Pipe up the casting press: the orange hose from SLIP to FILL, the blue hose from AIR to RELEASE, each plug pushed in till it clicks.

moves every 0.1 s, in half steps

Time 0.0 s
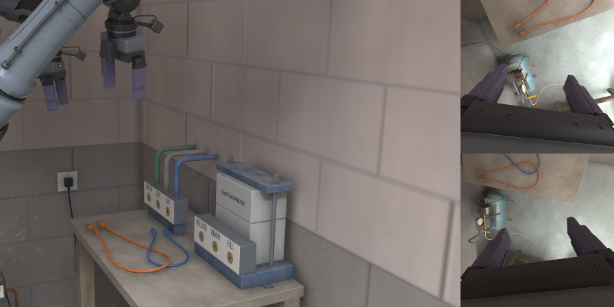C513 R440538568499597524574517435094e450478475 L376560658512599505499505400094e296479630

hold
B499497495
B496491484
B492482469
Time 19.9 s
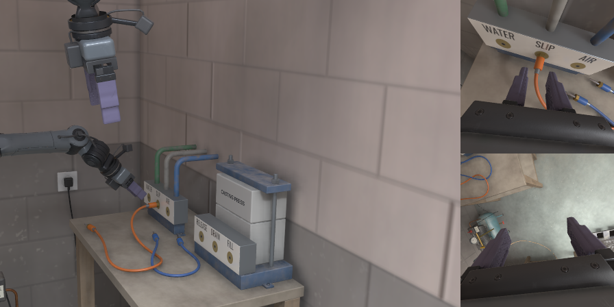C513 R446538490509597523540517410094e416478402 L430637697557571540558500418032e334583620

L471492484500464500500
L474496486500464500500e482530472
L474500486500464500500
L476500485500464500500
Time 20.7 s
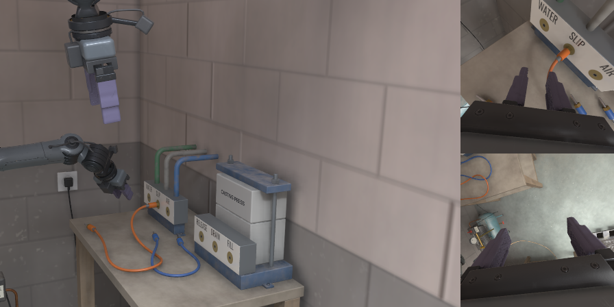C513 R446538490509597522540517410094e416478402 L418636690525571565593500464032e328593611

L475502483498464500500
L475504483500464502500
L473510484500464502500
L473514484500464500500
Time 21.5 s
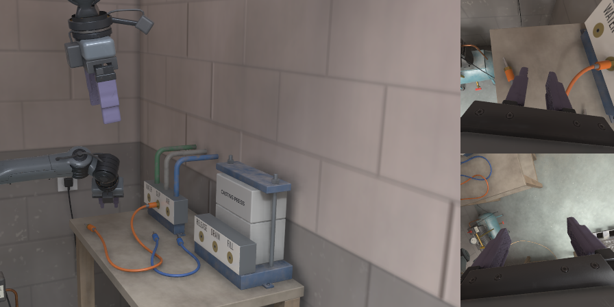C513 R446538490509597522540517410094e416478402 L406641682487572568598500520032e333599607

L473520480498466502500
L475518479500464500500
L473520480500464500500
L475520479500466500500
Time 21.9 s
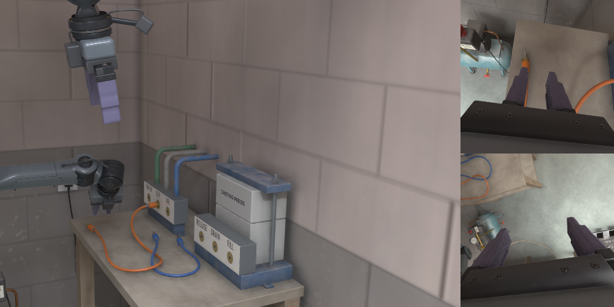C513 R446538490509597522540517410094e416478402 L400646678469572562589500545032e337602605

L479516483500470500500
L484512486500476500500
L493506493
L498502498500496502500
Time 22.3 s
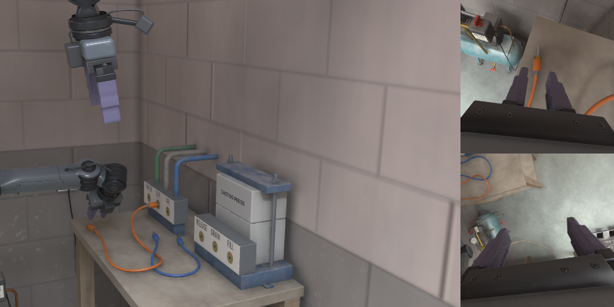C513 R446538490509597522540517410094e416478402 L398648675461572557582500557032e339604604

hold
hold
L490518516
L480538531
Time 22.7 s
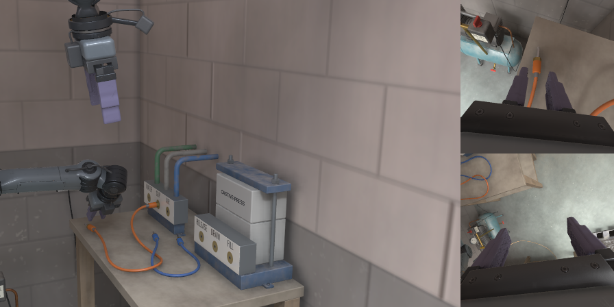C513 R446538490509597522540517410094e416478402 L396651678460572557582500558032e339603605

L479540533
L482534529500498498500
L487530520
L490526516
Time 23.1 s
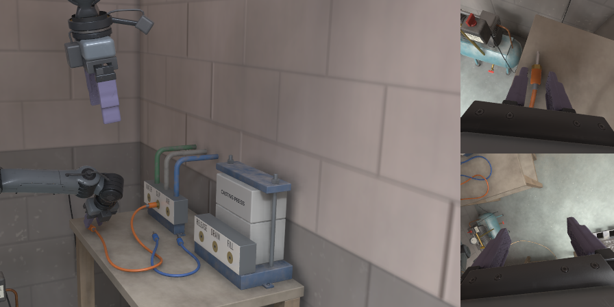C513 R446538490509597522540517410094e416478402 L393658683459572556581500559032e339602607

L492524511
L493522509
L495514507
hold
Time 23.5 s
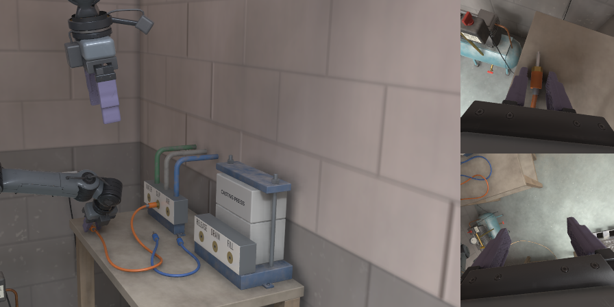C513 R446538490509597522540517410094e416478402 L392662685460572556581500558032e340601607

hold
L498502502500500500468
hold
hold
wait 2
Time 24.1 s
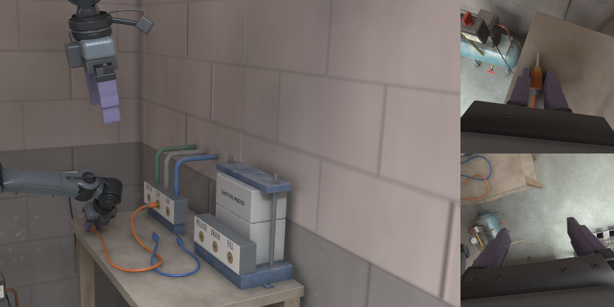C513 R446538490509597522540517410094e416478402 L391662685459572556581500559019e340601607

hold
L500502500
hold
L500498500500502500500
L500480502500508500500
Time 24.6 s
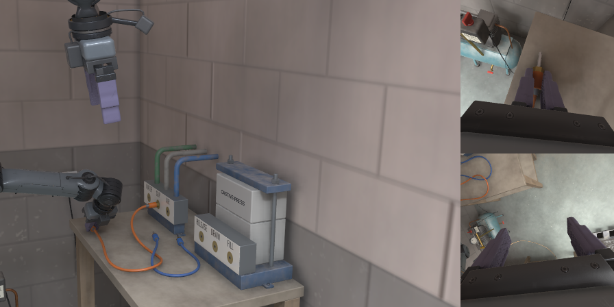C513 R446538490509597522540517410094e416478402 L391662685459572556581500558017e340601607

L502454502500512500500
L506432499500518500500
L510420497500524500500
L515414490500530500500
